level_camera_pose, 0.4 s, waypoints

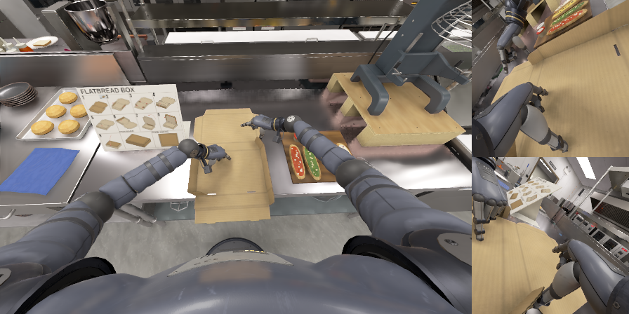R 78 620 556, -38 91 19, -78 -42 47, 72, tips 15 -12 123, 15 105 124, 6 44 74, -10 41 66, -22 39 60. L -79 664 391, -1 100 1, -82 0 -58, 73, tips 15 13 122, 15 -106 123, 6 -44 74, -10 -40 66, -21 -39 60. Base. Head -4 57. Camera 676, 0 84 55, 100 0 0
R520655389462591519422458547072t500500500i500500500m500500500r500500500l500500500 L480666348499600501418500442073t500500500i500500500m500500500r500500500l500500500 B500500500 E500500

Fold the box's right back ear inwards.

R514653382472594521424465555071t500501500i500499500m500499500 L480668347499600500418499443058t501495501i502501500m500500501r500500501l501500500
